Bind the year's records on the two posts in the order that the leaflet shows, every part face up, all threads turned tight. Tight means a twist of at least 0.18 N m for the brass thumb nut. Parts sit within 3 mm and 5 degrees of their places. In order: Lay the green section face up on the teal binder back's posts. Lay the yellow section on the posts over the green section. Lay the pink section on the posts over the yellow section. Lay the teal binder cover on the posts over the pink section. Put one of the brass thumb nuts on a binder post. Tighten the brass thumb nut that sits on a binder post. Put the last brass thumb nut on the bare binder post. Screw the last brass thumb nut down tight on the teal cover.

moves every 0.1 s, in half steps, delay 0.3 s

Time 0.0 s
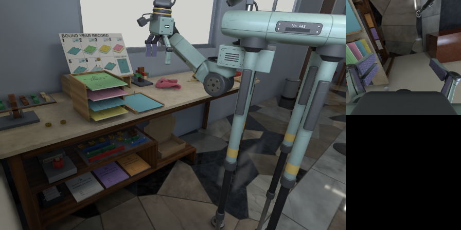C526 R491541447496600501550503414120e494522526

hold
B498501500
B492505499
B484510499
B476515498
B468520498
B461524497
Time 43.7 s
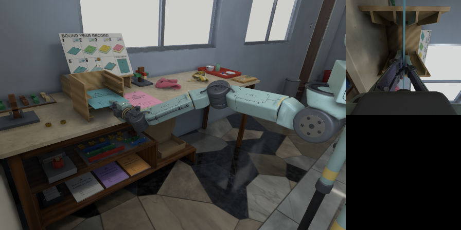C526 R432609498434499575501400499002e556574459

R574500418e523488518
R572500417e517490511
R571500419e512494509
R568502422e509496506
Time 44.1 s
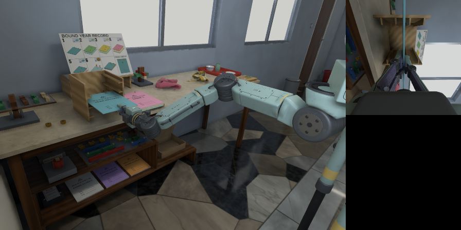C526 R446608482433499575501400499002e563568465

R563496435
R562504454
R560498479
R563500510e535488520
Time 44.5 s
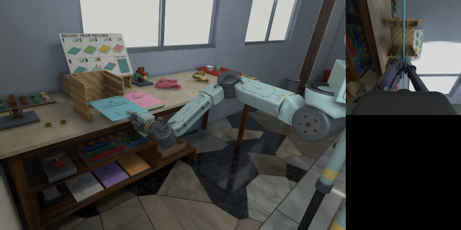C526 R461607465433499575501400499002e566566467

R562500538
R569500558
R578500570e585474536
R581500573e587468531
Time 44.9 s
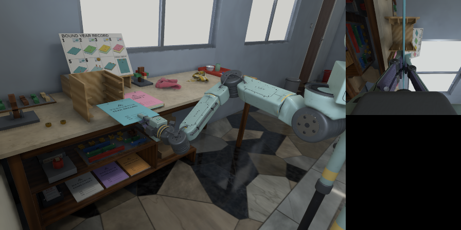C526 R474607460433499575501400499002e571565470

R581500573e589470525
R579500573e589472519
R577500576e590468512
R566500587e587466509
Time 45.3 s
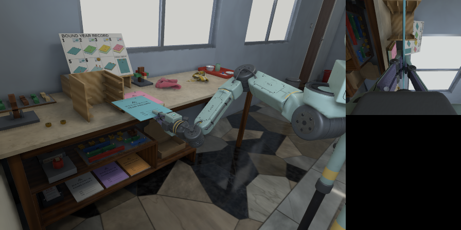C526 R490607473433499575501400499002e588560478

R547500597e588488507
R515500601498502499500e569510506
R483504601
R455500596499500497500
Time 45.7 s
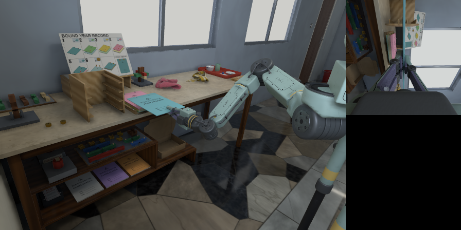C526 R505608489433499575501400499002e607553481

R438502589497500497500e468504500
R429502581e455504499
R426502578496500499500e447514498
R425502580497500497500e443518497
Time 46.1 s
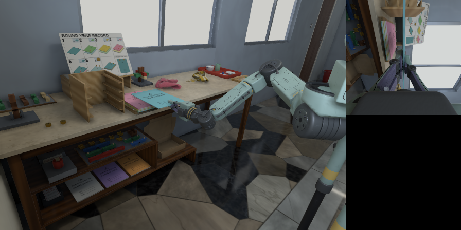C526 R504608511434500575500400500002e616555482

R426500578e444520495
R429500575498500499500e438522493
R438504563496500499500
R454510544
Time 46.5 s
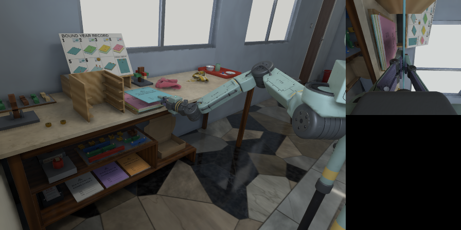C526 R489609528434504575497400503002e605557481

R473516524
R486520509
R493518501
R497514497
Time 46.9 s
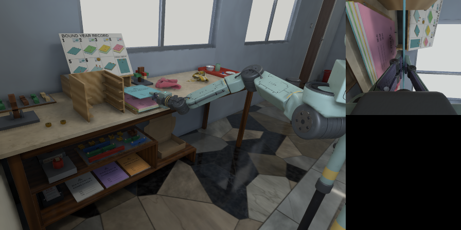C526 R477610542434506575496400505002e595562480

R499508497
hold
hold
hold
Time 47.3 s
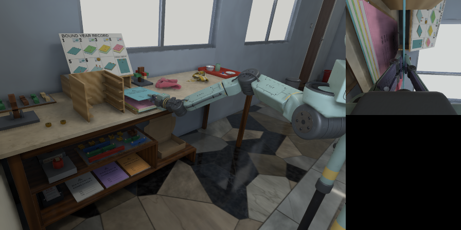C526 R475614543434506575496400505002e593566479

hold
R500506500
R500512500
R500518500
R500518500
R500516500
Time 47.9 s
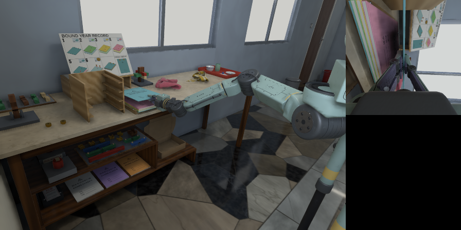C526 R475614543434506575496400505002e592566479

R500514500
R500510500
hold
hold
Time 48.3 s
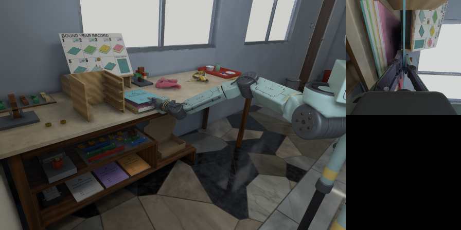C526 R475618543434506575496400505002e592569479

hold
hold
R502500501500500500510
R502500501500500500507
hold
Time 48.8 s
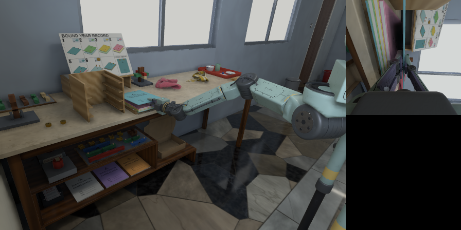C526 R475620543434506575496400505002e592570479

hold
R497500501499500497511
R497494503487500488500e494462498
R497488503476500480517
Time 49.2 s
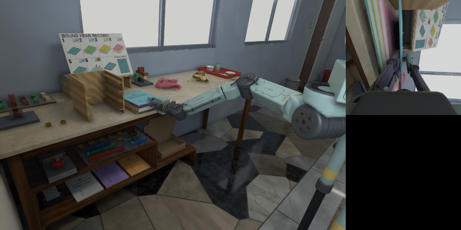C526 R475619543434506575496400505013e592570479

R500484500471500475500
R507486494472500474500e497428490
R517492479475500477500e511442494
R529494464477500482500e529452499
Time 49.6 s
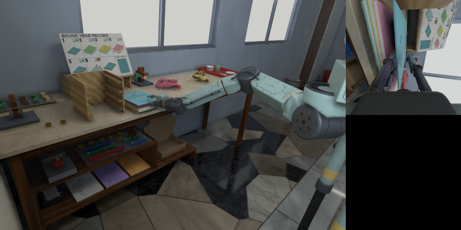C526 R475618544435521573486402516028e591563479

R542496454487500490500e549476507
R546490450495500496500e556486510
R545472447496502499500e557472503
R536444448494502500503e554466500
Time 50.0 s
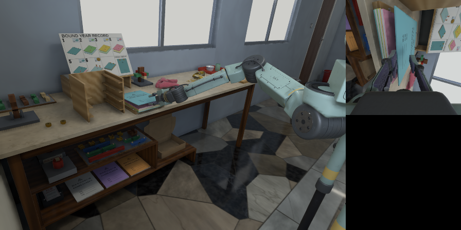C526 R479616538440542568472409532030e594550478

R530428441486506503500e553466497
R524422434477508504504e550478499
R518420429471510503500e545494501
R515420431469510503500e535508503
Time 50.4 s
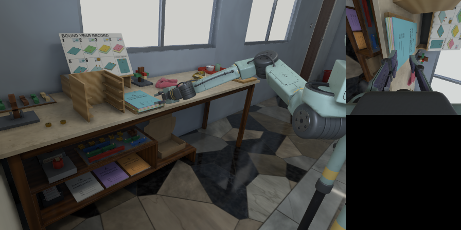C526 R488608527441545567472411536032e605545479

R514418428466512504500e526498500
R516418429466512504504e517500500
R516420429468512504500e510492497
R516420429468510504500e504484495
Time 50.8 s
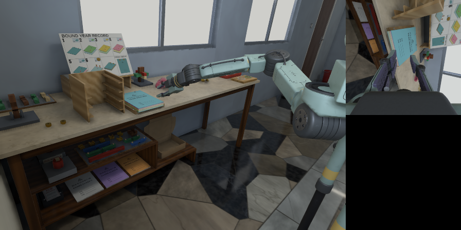C526 R492592512444557560477420555034e615543479

R515422431469510503500e496500500
R514430439471510503500
R509446452477510504500
R506462470485506500503
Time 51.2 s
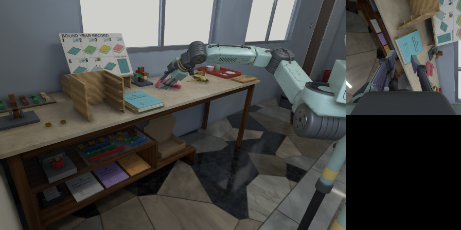C526 R495575497446568549483434573038e618540478

R502482484
R501494496497502501500
hold
hold
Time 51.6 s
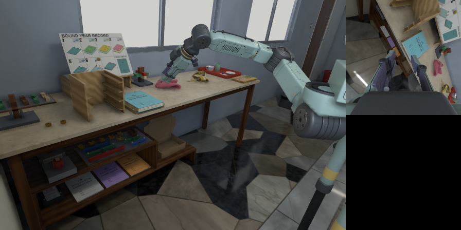C526 R497565488448574541488445583040e616540478

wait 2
B502499501
B508496505
B516492510
B524487515
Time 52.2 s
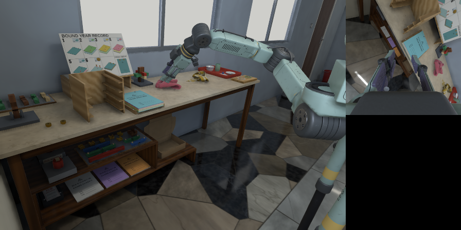C526 R497564487447574542489445583041e616539478

B532483520
B540479525
R497502501 B547476530
B552474533
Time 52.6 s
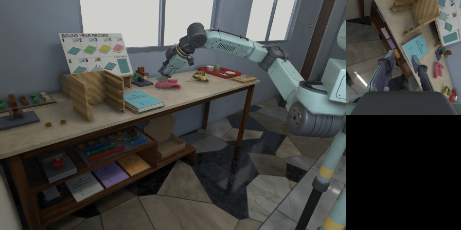C526 R491564488446574540487445583041e610539482

B557472536
B561470538
B562469539
B564468540
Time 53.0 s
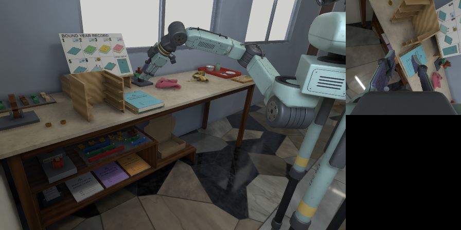C526 R472564491444574537481445581041e588539494

B565467541
B565468541
B562469539
B558471537
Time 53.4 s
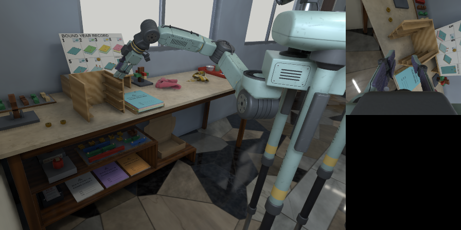C526 R439564491440574529471445578041e557539507

B552474533
B548476530
B543478527
B535482523
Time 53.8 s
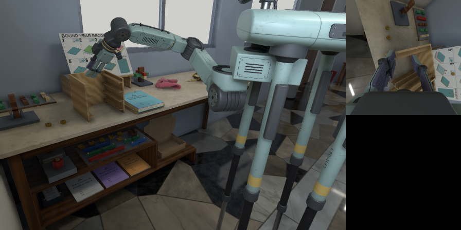C526 R409565488437574522462445575041e524539518

B527486518
B519490513
B510494507
hold
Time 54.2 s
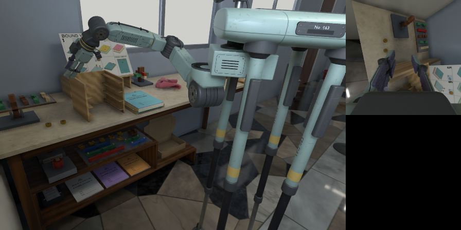C526 R388565484435574517456446571041e501539522

hold
hold
hold
hold
